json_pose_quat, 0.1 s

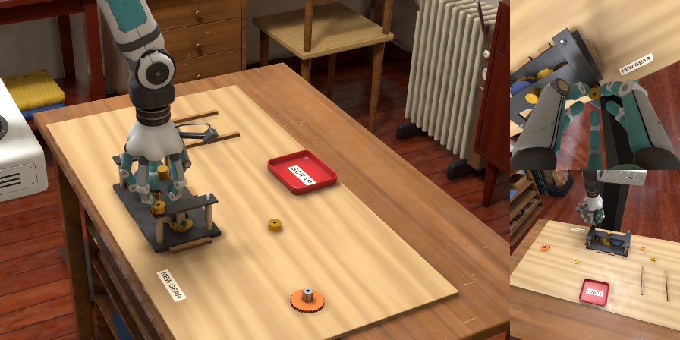R 375 -22 897, 0 0 -100, -99 -12 0, 38, tips 0 -27 146, 25 -8 146, 16 22 147, -16 22 147, -26 -8 147. Base. Camera -70 -1248 1748, 39 75 -53, 89 -46 1
{"arm": {"position": [0.375, -0.022, 0.897], "rotation": [0.002, 0.749, -0.663, 0.000], "gripper": 0.038, "thumb": [0.000, -0.027, 0.146], "index": [0.025, -0.008, 0.146], "middle": [0.016, 0.022, 0.147], "ring": [-0.016, 0.022, 0.147], "little": [-0.026, -0.008, 0.147]}, "base": [0.000, 0.000, 0.000]}

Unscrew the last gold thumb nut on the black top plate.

{"arm": {"position": [0.374, -0.021, 0.890], "rotation": [0.002, 0.750, -0.662, 0.000], "index": [0.026, -0.008, 0.147], "middle": [0.016, 0.022, 0.146], "ring": [-0.016, 0.022, 0.146], "little": [-0.025, -0.008, 0.147]}}
